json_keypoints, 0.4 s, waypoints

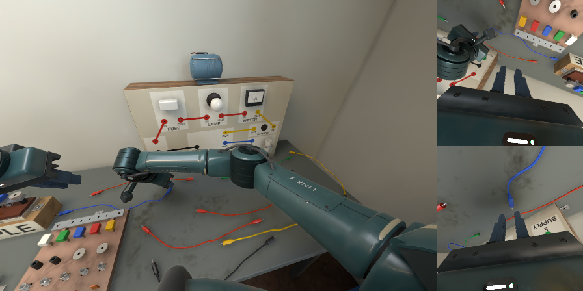R 521 78 56, 37 -27 -89, 58 82 -1, 20. L 418 260 232, 50 -17 -85, 0 98 -20, 19. Base. Head -14 35. Camera 115 -21 492, 79 -20 -57, -24 -97 0
{"right": {"points": [476.4, 109.6, 163.0, 509.2, 61.6, 56.1, 531.9, 93.9, 55.9]}, "left": {"points": [357.1, 280.5, 333.5, 417.7, 278.8, 228.1, 417.6, 240.4, 235.9]}, "base": [0.0, 0.0, 0.000], "head": [-0.244, 0.612]}

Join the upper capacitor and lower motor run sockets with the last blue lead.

{"right": {"points": [476.1, 118.0, 150.9, 508.5, 70.8, 43.6, 531.8, 102.8, 43.9]}, "left": {"points": [354.0, 289.3, 334.3, 414.5, 289.9, 228.8, 414.6, 251.3, 235.9]}, "base": [-0.1, 0.0, 0.000], "head": [-0.246, 0.611]}
